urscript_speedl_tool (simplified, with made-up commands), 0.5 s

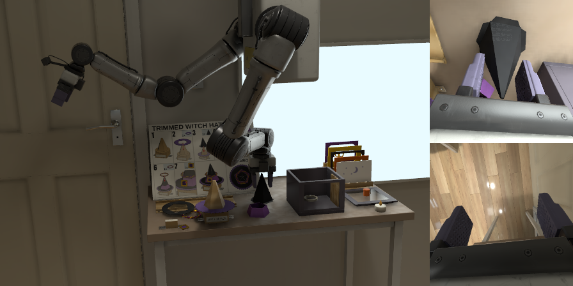R -540 218 1663, -50 87 -6, -12 0 99, 94. L 155 561 1706, 0 100 0, 100 0 6, 46. Base. Camera 628, -1 23 97, 100 3 0

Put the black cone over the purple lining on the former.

right: speedl(in_tool([0.000, 0.000, 0.000, 0.00, 0.00, 0.00]), a=5)
right: rq_move(0)
left: speedl(in_tool([0.000, 0.000, 0.000, 0.00, 0.00, 0.00]), a=5)
left: rq_move(150)
set_base([0.000, 0.000, 0.000])
